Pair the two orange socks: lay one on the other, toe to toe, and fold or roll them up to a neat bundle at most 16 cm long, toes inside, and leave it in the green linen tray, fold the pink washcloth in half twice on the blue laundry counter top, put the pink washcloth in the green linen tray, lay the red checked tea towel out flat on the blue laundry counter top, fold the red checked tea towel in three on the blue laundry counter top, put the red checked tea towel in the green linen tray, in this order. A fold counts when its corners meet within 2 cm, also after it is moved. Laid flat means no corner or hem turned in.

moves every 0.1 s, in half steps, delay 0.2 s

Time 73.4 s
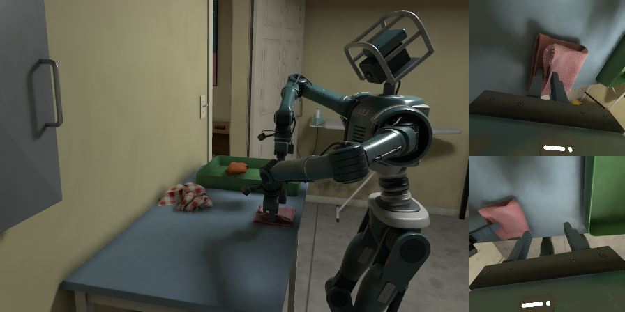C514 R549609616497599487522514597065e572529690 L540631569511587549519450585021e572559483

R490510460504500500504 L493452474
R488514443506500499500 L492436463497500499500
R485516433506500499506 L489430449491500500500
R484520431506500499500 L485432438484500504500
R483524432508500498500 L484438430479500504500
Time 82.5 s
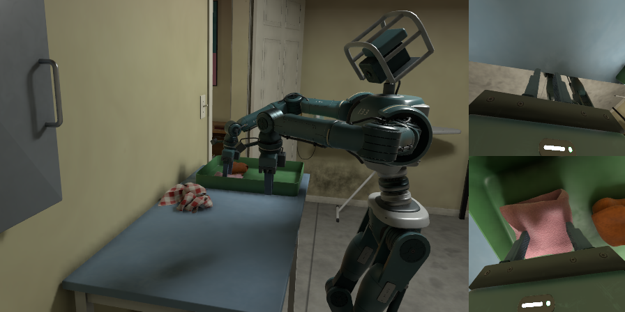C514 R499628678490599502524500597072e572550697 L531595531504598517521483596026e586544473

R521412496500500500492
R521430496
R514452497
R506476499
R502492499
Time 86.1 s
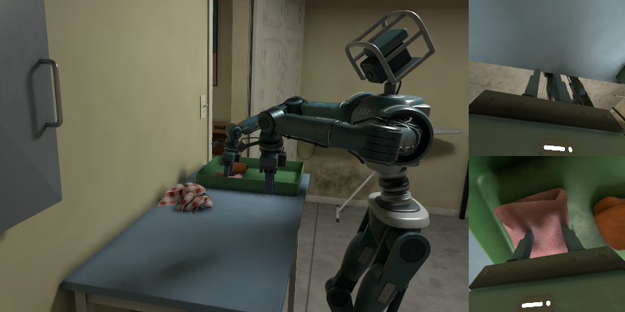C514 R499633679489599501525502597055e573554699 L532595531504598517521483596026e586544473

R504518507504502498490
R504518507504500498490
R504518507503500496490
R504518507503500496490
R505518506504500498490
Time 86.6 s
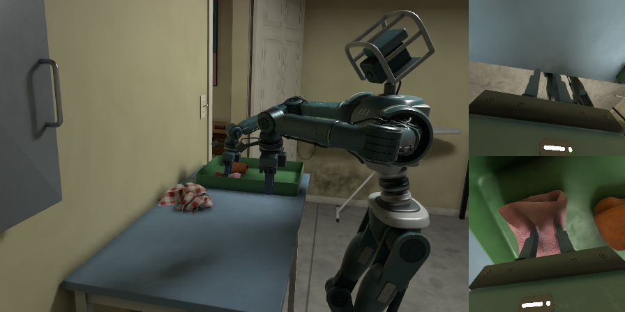C514 R499633679488599501525502597031e573554699 L531595531504598517521483596026e586544473

R505518506504500498490
R505518509503500496490
R504518507503500496490
R505518506504500498491
R505514506504500498491
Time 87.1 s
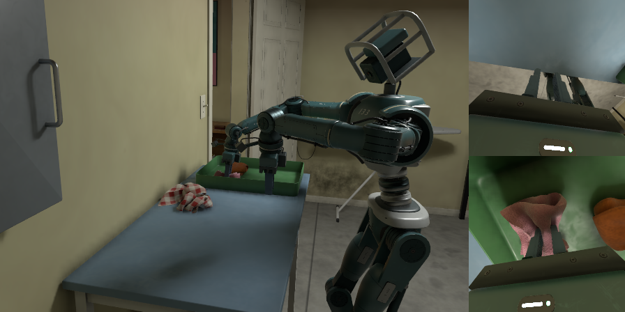C514 R499633679489599501525502597018e573554699 L531595531504598517521483596026e586544473

R505498506503500496492
R504476503501500497500
R500452496496500500500
R496432484488500504500
R493428470480498506500
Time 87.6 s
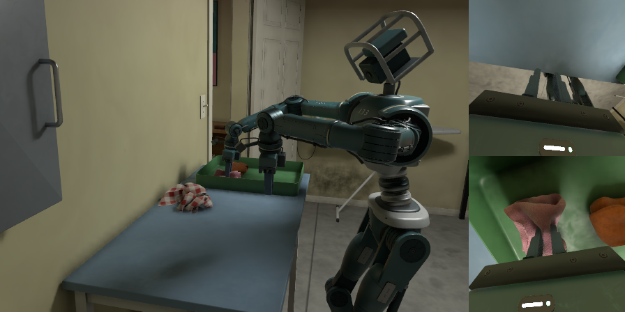C514 R499629679490599501525501597016e573553699 L531595531504598517521483596026e586544473

R493438465478498505500
R493456470479500504500
R493470479484500504500
R497484490
R499496498
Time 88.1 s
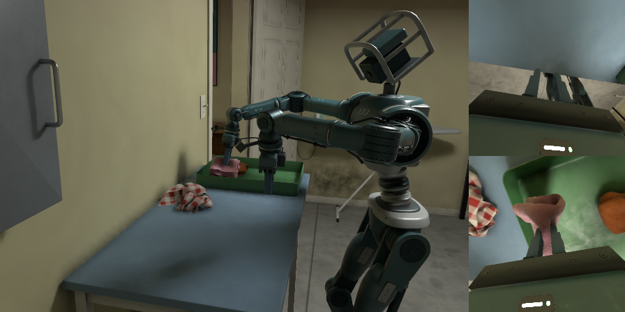C514 R498613672486598485525518595016e576548702 L531595531504598517521483596026e586544473

hold
R499500498498500501500
R500500500
hold
hold
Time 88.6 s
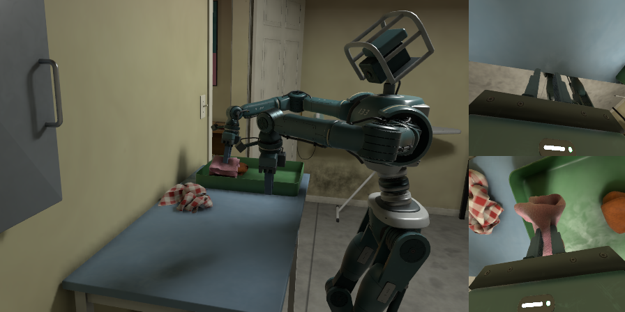C514 R497612671485597483524520595016e576547703 L531595531504598517521483596026e586544473

hold
hold
hold
hold
hold
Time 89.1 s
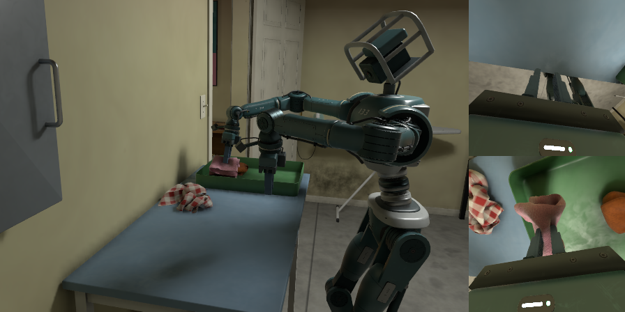C514 R497612671485597483524520595016e577548703 L531595531504598517521483596026e586544473

hold
hold
hold
hold
hold
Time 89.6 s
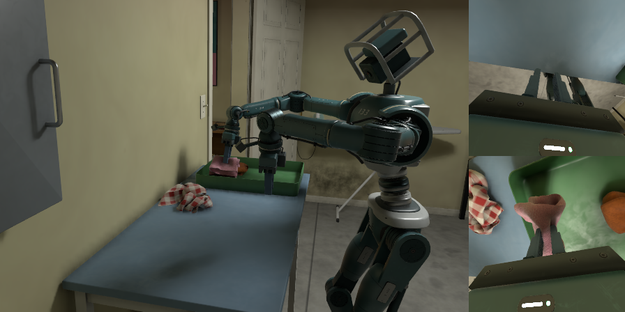C514 R497612671485597483524520595016e577548703 L531595531504598517521483596026e586544473

hold
hold
hold
hold
hold
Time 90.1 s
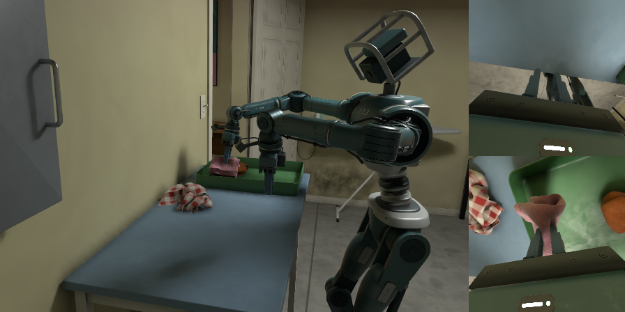C514 R497612671485597483524520595016e577548703 L531595531504598517521483596026e586544473

hold
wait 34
R496480484e494486492
R490464464e489478483
R484470434e475482466
R480490414
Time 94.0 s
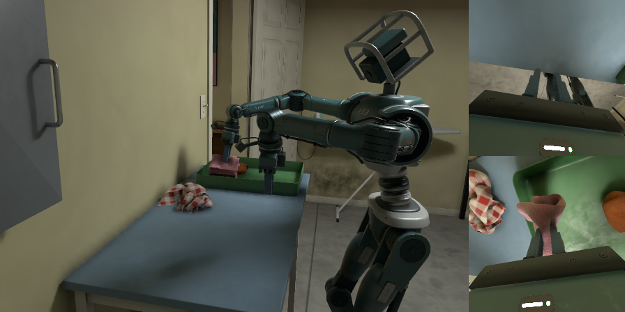C514 R497609669485597483524521595016e576546702 L531595532504598517521483596026e586544473

R482516422
R486538444
R493548474496500502500
R499548498
R503532514
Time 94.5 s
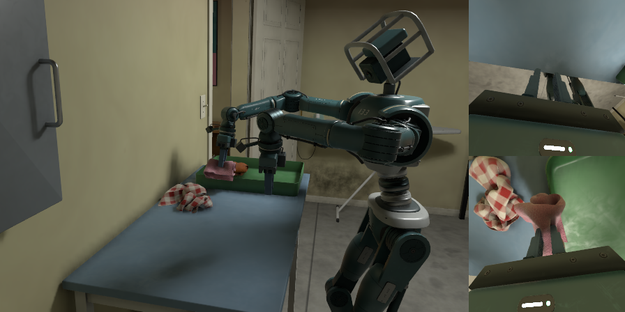C514 R492612651485597483524520595016e569546691 L531595531504598517521483596026e586544473

R507518526
R509512534
R510512536
R510516536
R510522536
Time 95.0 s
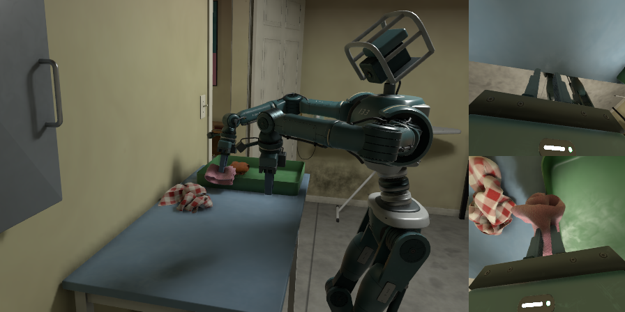C514 R493617656484597482524522595016e570550694 L531595531504598517521483596026e586544473

R511528535
R512538536503500496500
R512550536506500495500
R512562541508500494500
R513574543511500492500
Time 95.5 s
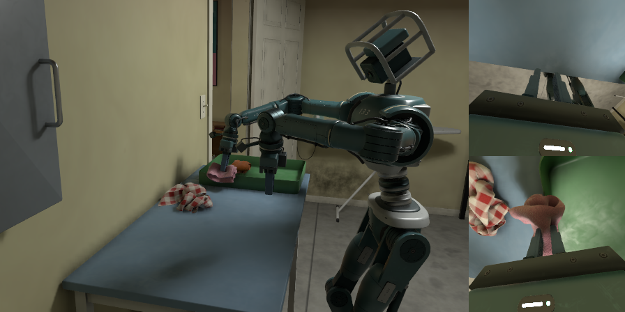C514 R495618662482596480524523594016e573551698 L532595531504598517521482596026e586544473

R517586550515500490500
R493508504497500499500
R493508504497500499500
hold
R503512505
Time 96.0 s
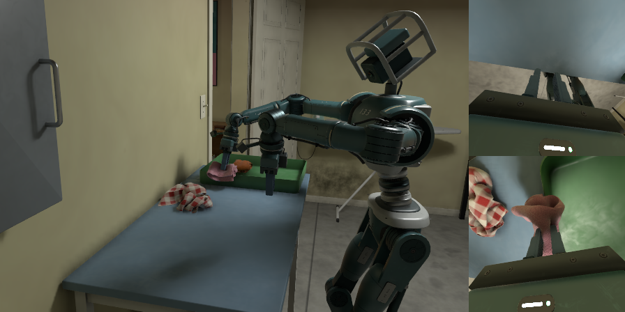C514 R494618665481596479524525594016e574551700 L531595531504598517521482596026e586544473

hold
hold
R502512504
R502510504 L498502501
R502508504
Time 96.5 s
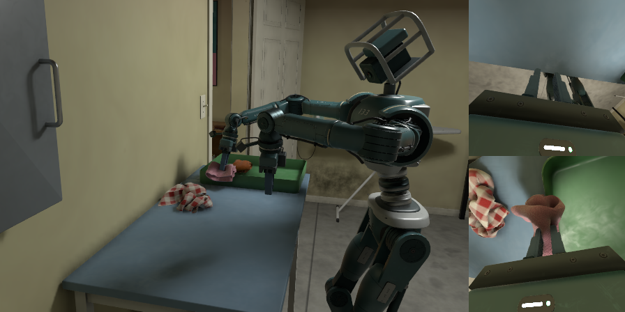C514 R494618665480596479523525594016e574552700 L531595531504598517521483596026e586544473

R502506504
R502504504
R501504502
hold
hold
hold
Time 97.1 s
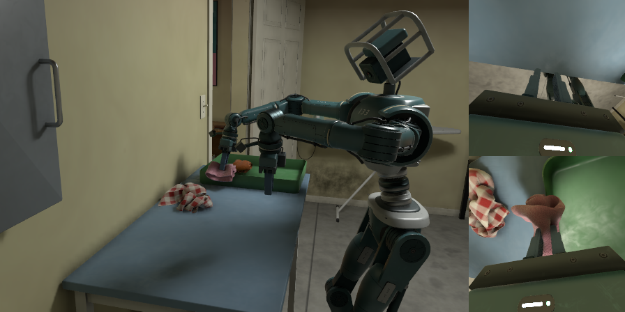C514 R494618665481596480523524594016e574551700 L531595531504598517521483596026e586544473

R500482500502500499525 L503502505504500498500
R500458496502500499492 L505504509508498498503
R504434487502496499500 L507506514514496497500
R515422476503490501490 L513508520520496494505
R540436459505480502491e511456508 L517510527525496492500
R563462447510468502491 L517512532528494490500
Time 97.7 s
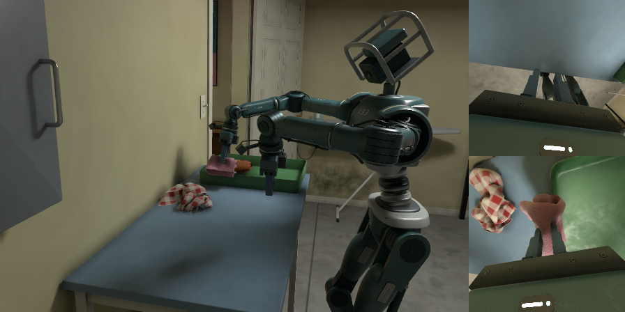C514 R494607663482596481521523595016e574547700 L532596534506597525519474595031e587545472

R576480442513462500491 L517512532528494490500
R579488440513460500500 L517512532528494490505
R581492440511460499500 L517512532528494490500
R581494440511458499492 L517512532528494490500
R579496439511458499492 L518512534528496490500
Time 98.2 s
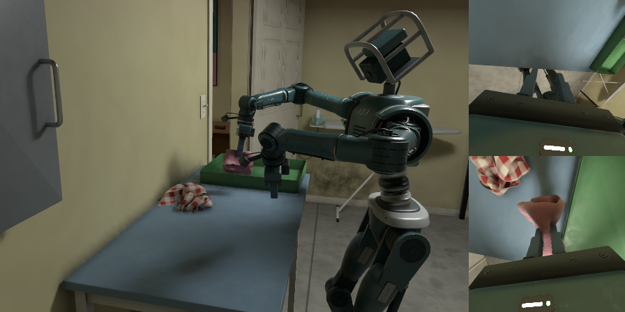C514 R513598648486598486490513599016e578538703 L537599543513586550510449585036e590549470

R579498439510458497493 L518512531528496490505
R580502438510458497500e488478477 L518512531528496488500
R580506438510458497500e482480469 L517512532528496488500
R579510439509458495500 L516512530528496488500
R576514438509458495500 L516514530528496488505
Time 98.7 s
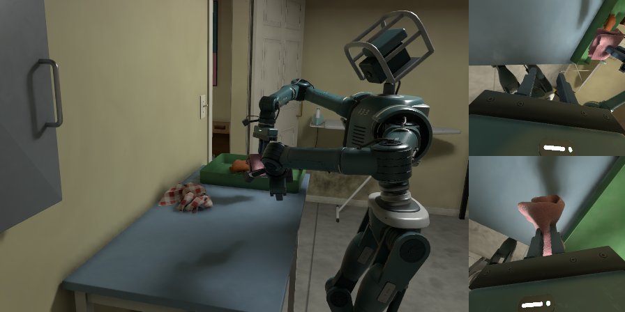C514 R535598631491599492454503589015e578534700 L542602552518568571500427569041e592554468

R578516437509456495500 L517512532528496488500
R576516438507458496500 L518510531526496489500
R571514442506462495500 L517510527524498490500
R567512447506464495500e473494440 L515510528524498490504e498536505
R556512455504468495500e478494446 L512508523520498490500e505548504
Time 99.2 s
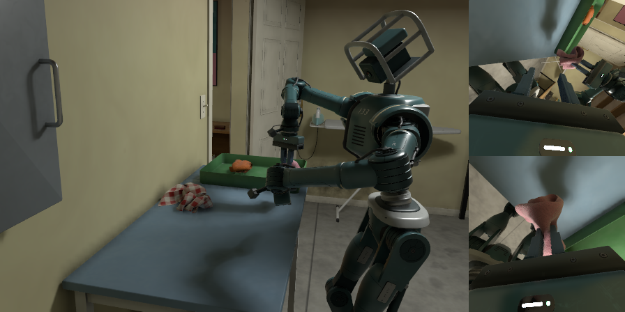C514 R556602613497600498424499565015e570532689 L547605560521545587488413548046e592559469

R541508465503476496500 L510508515514500493500e507548505
R524504481501486497500 L505504509509500495500
hold
R502500499499496498500
R500500500
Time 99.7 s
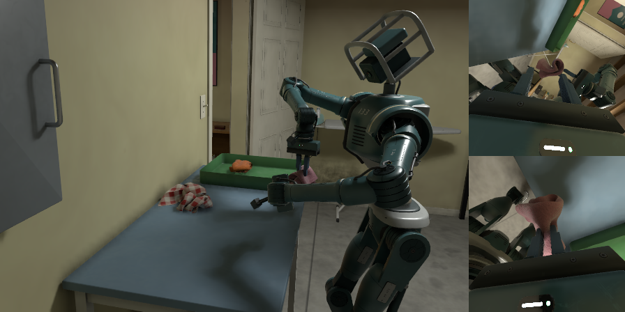C514 R568604604500600501412500548015e565531677 L549607565523530592482408535050e593569470

hold
hold
hold
hold
hold
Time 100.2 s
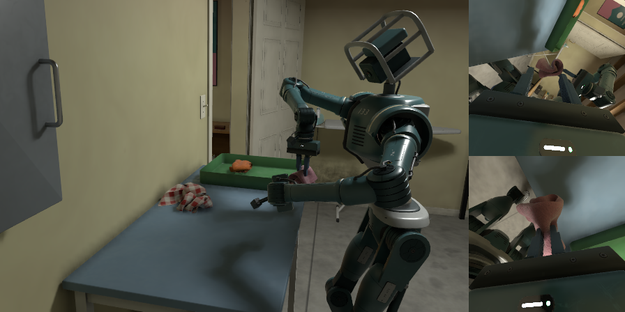C514 R568604604501600501412501547015e565532677 L549607565523531592482408535050e593569470

R500500500502496499500
hold
R500500500500498500500
hold
hold
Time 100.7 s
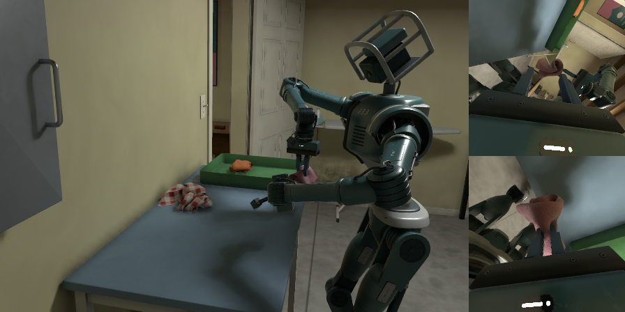C514 R568604604501600501412500547015e565532676 L549607565523531592482408535050e593569470

hold
R484496517496506502500
R465494536495518503500
R447492555490528503500
R436488567488534504500
R431488575488540504500
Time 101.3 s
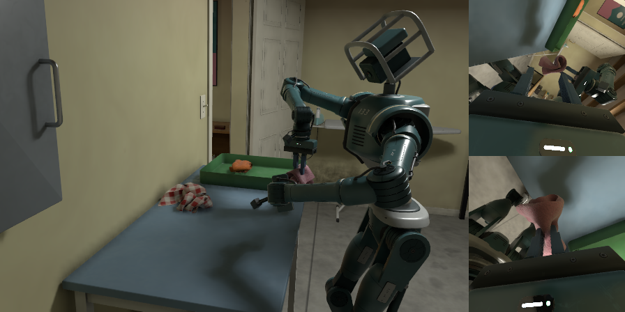C514 R564603608500600499415500553015e567532682 L549607565523531592482408535050e593569470

R427488576487542505500e549508572
R426488575486542503500
R426486575485542501500
R427490576485542501500
R427494576484542499500
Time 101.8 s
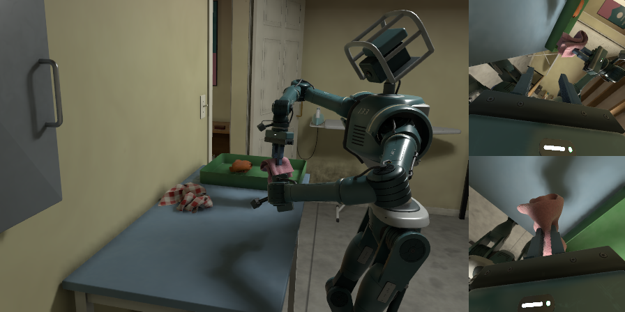C514 R545600628494599487439507579015e579535703 L549607565523531592482408535050e593569470

R426498575485542497500
R424500576485542497500
R427506576483542498500e514514513
R427510576482540496500e509514509
R427510576482540496500e499520503
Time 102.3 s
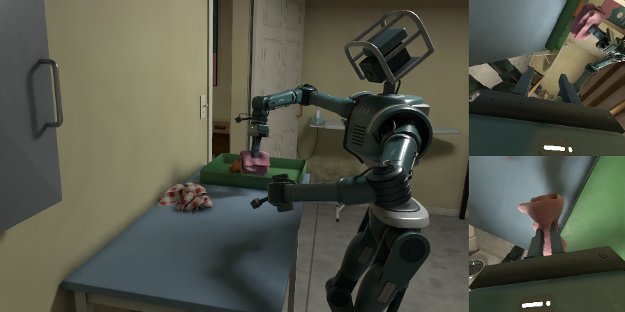C514 R524599649489596476474521594014e587541712 L549607565523531592482408535050e593569470

R428514574481540494500e491518496
R428518574481538494500
R434526568483534493500
R456542550487526496500
R476556528490514498500
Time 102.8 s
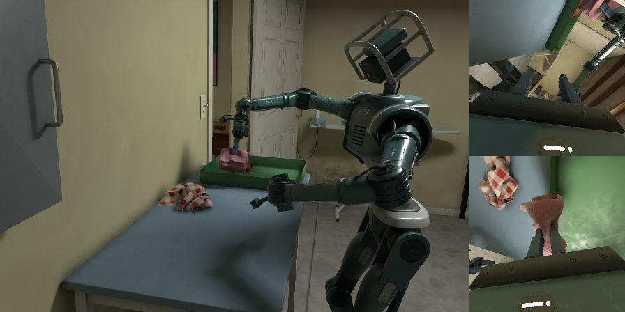C514 R504602670483592464509538592014e586546712 L549607565523531592482408535050e593569470

R492560515495506498500
R498556510497504499500
R503546514500502500500
R506534520504502500500
R506528524508502498500
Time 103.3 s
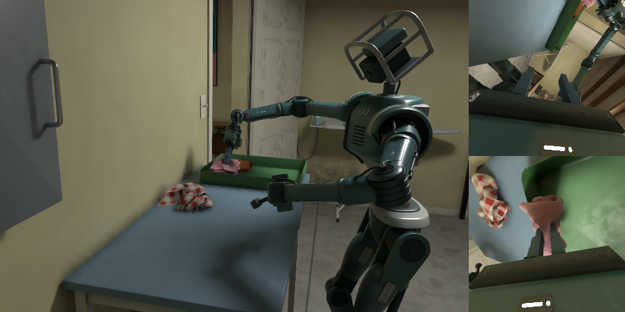C514 R498617679480589459521545587014e582555709 L549607565523531592482408535050e593569470

R506524524512504496500
R507520526515504494500
R509516529518504495500
R507516530520504494500
R506516529520502494500
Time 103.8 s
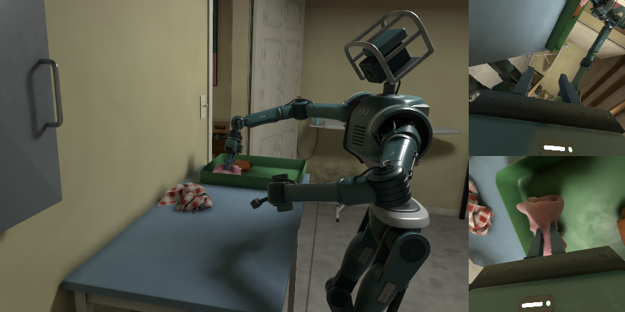C514 R500625685482593467523537590014e583557709 L549607565523531592482408535050e593569470

R506514524520502494500
R507514521520502494500
R505514518520500494500
R504514516520500494500
R503514514518500495500
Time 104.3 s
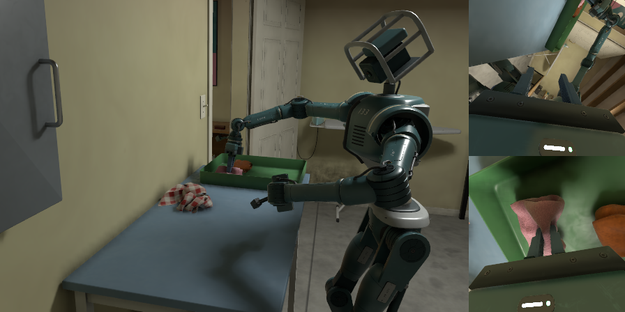C514 R501629692485598484527520594014e582555708 L549607565523531592482408535050e593569470

R504516512518500495500
R503520510518502495500
R505522509514500497540
R505520509510500497540e492498493
R503520505505500497540e495500494
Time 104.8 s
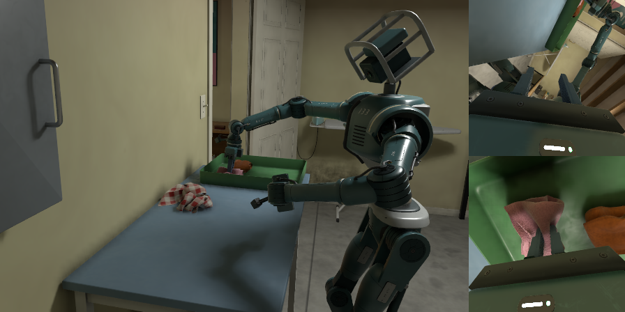C514 R502631695489599499527504596014e579555705 L549607565523531592482408535050e593569470

R502514499502500499539e496504497
Re496500497
hold
hold
hold
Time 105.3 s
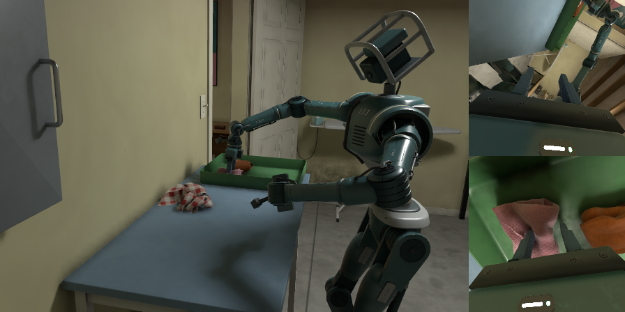C514 R502632697489599503528500596056e578553705 L549607565523531592482408535050e593569470

R501508497
R501490497
R503468494
R517446485505498509500
R532434474507498521496
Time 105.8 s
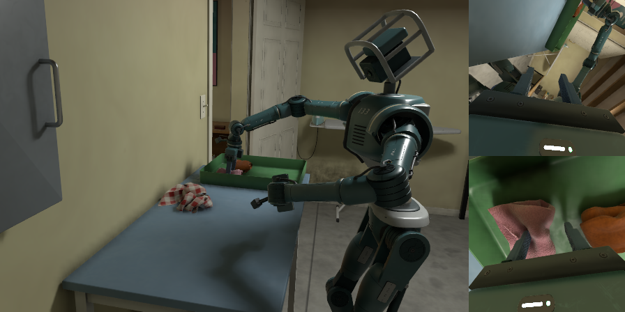C514 R502631697489599503528500596068e578553705 L549607565523531592482408535050e593569470

R548454466508498532500
R556484460509498538500
R561496452511496542500
R569498446512496545500
R566496445512496545496
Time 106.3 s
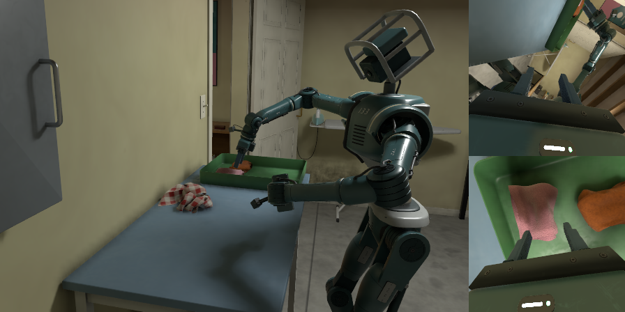C514 R512620690467594510526499596064e593544717 L549607565523531592482408535050e593568470

R553496454509498538500
R533496469505498527500
R515498485
hold
R498500501500500500500
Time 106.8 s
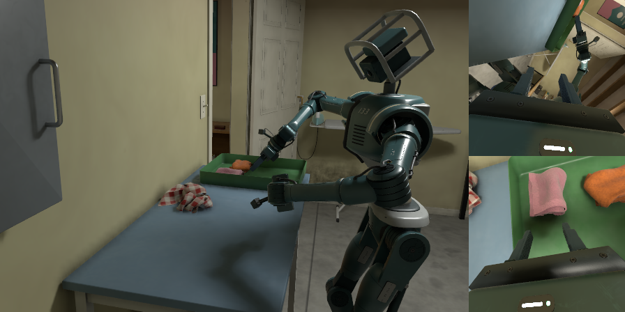C514 R527618677435574517524499597060e605549724 L549607565523531592482408535050e593568470

hold
hold
R481500503497500490500
R460498505494502480496
R437496506493502470500
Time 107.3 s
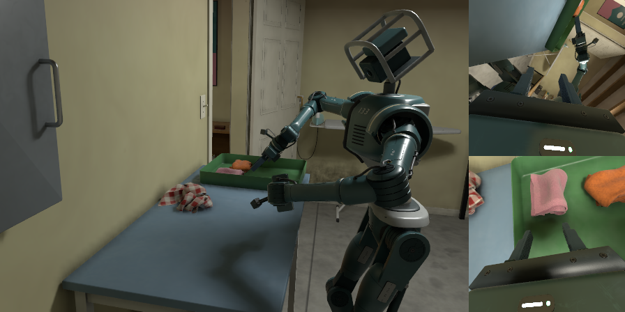C514 R527618677434573517524499597060e605550724 L549607565523531592482408535050e593568470

R423494508491502462500
R416490508488502459500
R418490507488502459495
R427492507490502463500
R436494506492502468500
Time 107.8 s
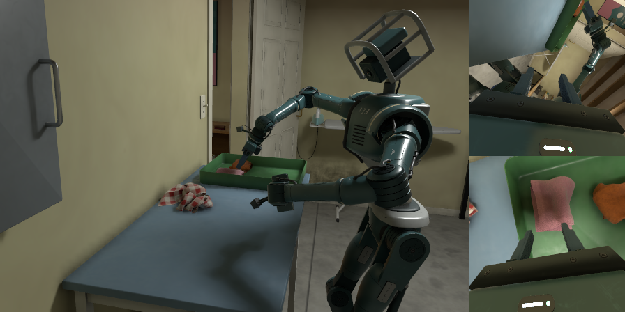C514 R510617679459591511525499597056e590543715 L549607565523531592482408535050e593568470

R440494506492504472500
R449496506494502476500
R460496505495502482500
R478498505497502490500
hold
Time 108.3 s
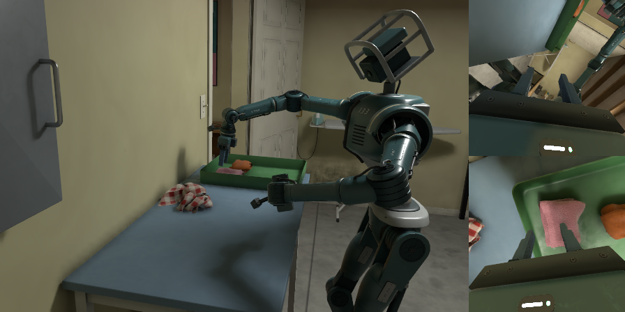C514 R493615680489599503527500596051e571547695 L549607565523531592482408535050e593568470

hold
hold
R509518500509502500496
R519538501515504499491
R523554501517506498500
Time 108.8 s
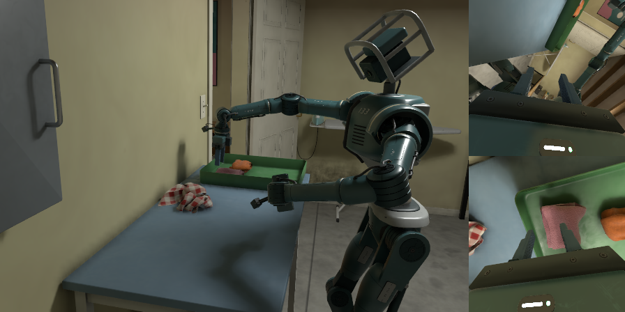C514 R490615680494600502527500596051e567549689 L549607565523531592482408535050e593568470

R523562501517506498500
R512556498512502498500
R504544498
R499536498
R500532500
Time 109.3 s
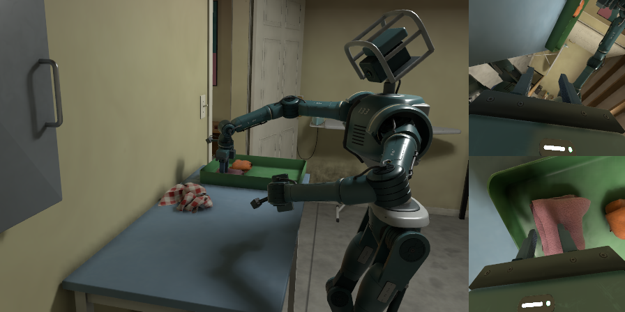C514 R495629680496599517531486594042e567553689 L549607565523531592482408535050e593568470

R500520500
R500514500500500500492
R501514502
R503514505497500499484
R502516504
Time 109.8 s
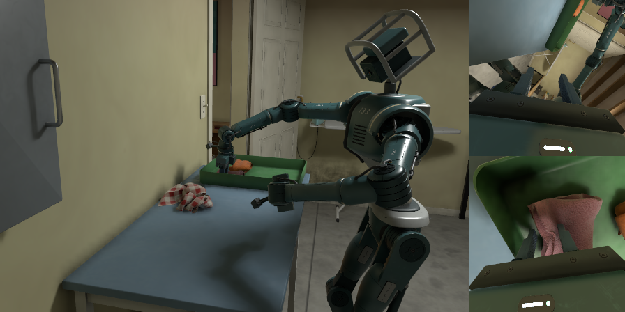C514 R495634680496598518531484594042e566556687 L549607565523531592482408535050e593568470

R504516503496500500490
R503518505
R505520504497500499491
R505520506
R505520504497498499493
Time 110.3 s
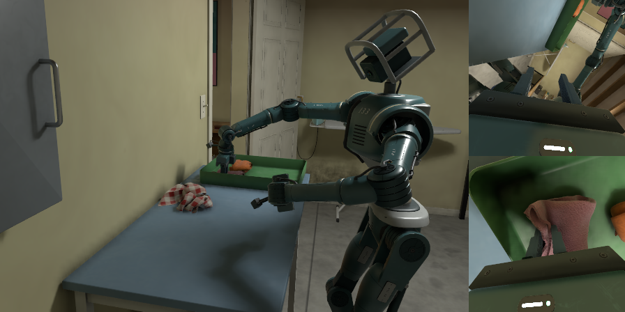C514 R495634682496598518532485594018e567556688 L549607565523531592482408535050e593568470

R506520508497498499493
R506522508499500498494
R506522508499500498494
R506518508498500496495
R506500512e503492505
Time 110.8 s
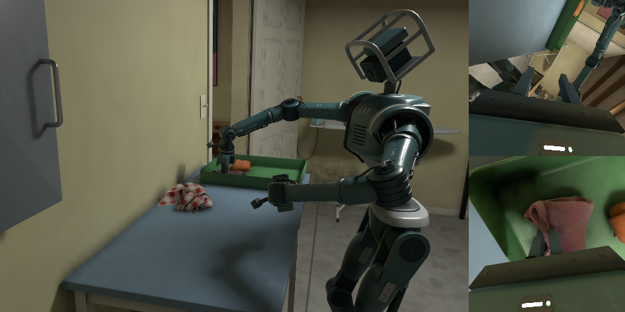C514 R495634683495598517531485594011e567555690 L549607565523531592482408535050e593569470

R507476514501500497495e506476511
R507450514499500498495
R503426510496500502500
R501410506493498504500
R502400504490498503500
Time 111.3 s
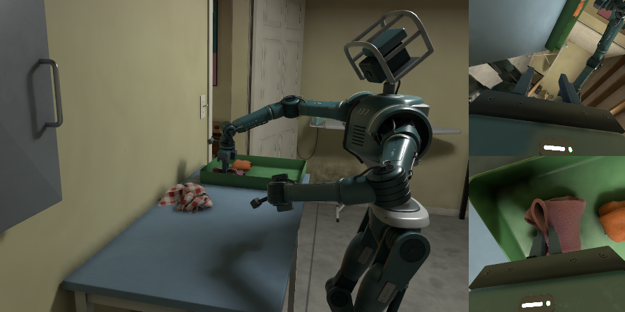C514 R497628686496599516531486594009e569551692 L549607565523531592482408535050e593569470

R502396504488500502500
R501400502486500503500
R500420500488500504500
R500444500492500502500
R500470500
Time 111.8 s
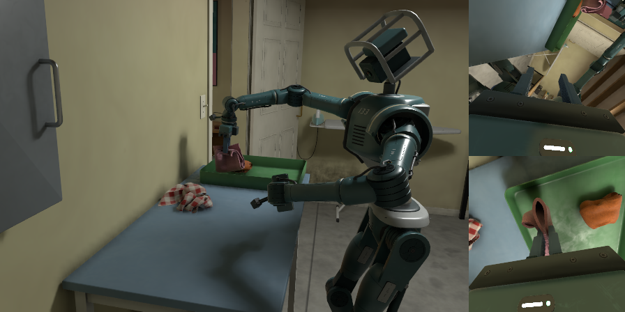C514 R497601687492600506531496595008e574540699 L549607565523531592482408535050e593569470

hold
hold
hold
hold
hold
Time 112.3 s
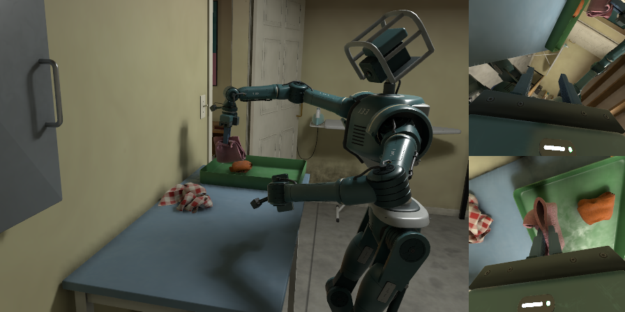C514 R497593687492600503531500595008e576537699 L549607565523531592482408535050e593569470

R499502498
hold
hold
R500500500498498501500
hold
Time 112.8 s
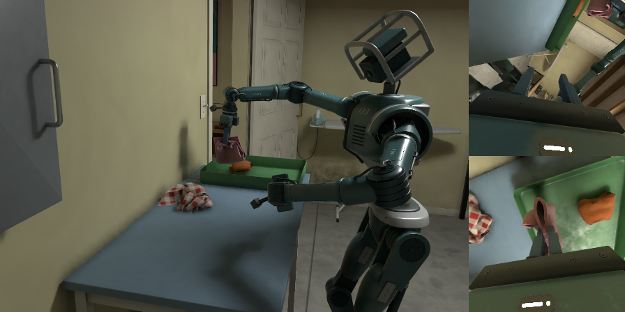C514 R497593687492600503531500595008e575537699 L549607565523531592482408535050e593569470

hold
hold
hold
hold
hold
